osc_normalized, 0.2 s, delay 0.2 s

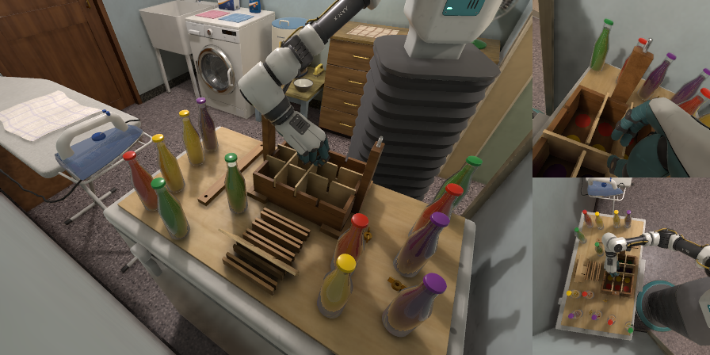R 405 -340 999, -21 15 -97, 47 88 3, 19, tips 15 30 124, 24 63 125, 6 63 125, -10 41 61, -21 39 56. Base. Camera 922 -351 1425, -70 -15 -70, -18 98 -3

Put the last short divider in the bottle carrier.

[0.131, -0.054, 0.079, -0.023, -0.023, -0.213, 0.64, 0.000, 0.000, 0.000, 0.000, 0.000, 0.000, 0.000, 0.000, 0.000, 0.000, 0.000, 0.000, 0.003, -0.005, 0.010, 0.000, 0.000, 0.000]
